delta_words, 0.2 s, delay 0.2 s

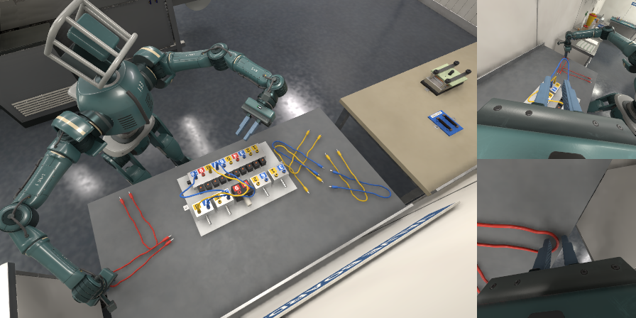R -482 1059 47, -14 99 9, -49 1 -87, 21. L 24 695 494, -57 40 -72, -78 0 62, 23. Base. Camera 1955, 1 87 50, 100 -1 0

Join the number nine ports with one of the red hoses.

R down 4 tipaway 0 L right 0 B500500500
